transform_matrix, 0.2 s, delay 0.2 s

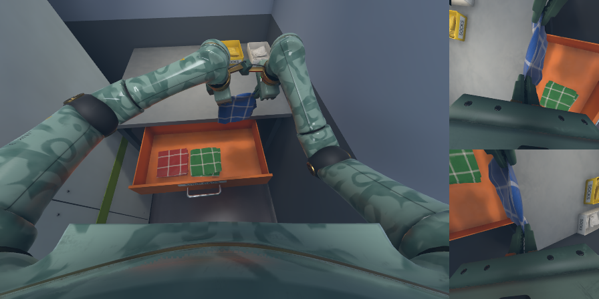R 599 -122 969, 41 13 -90, 89 15 43, 4. L 579 -6 972, 45 -16 -88, -89 -16 -43, 3. Base. Head 0 60. Camera 133 0 1357, 50 0 -87, 0 -100 0
right matrix: -0.195 0.890 0.412 0.599 0.979 0.153 0.134 -0.122 0.057 0.430 -0.901 0.969; gripper: 0.004
left matrix: 0.070 -0.888 0.455 0.579 -0.974 -0.160 -0.163 -0.006 0.217 -0.432 -0.875 0.972; gripper: 0.003
base: 0.000 0.000 0.000
head: -0.001 1.048

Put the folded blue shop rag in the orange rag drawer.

right matrix: -0.150 0.914 0.377 0.590 0.988 0.120 0.101 -0.122 0.047 0.388 -0.921 0.938; gripper: 0.006
left matrix: 0.037 -0.912 0.408 0.577 -0.974 -0.124 -0.189 -0.004 0.223 -0.391 -0.893 0.941; gripper: 0.000
head: -0.003 1.047
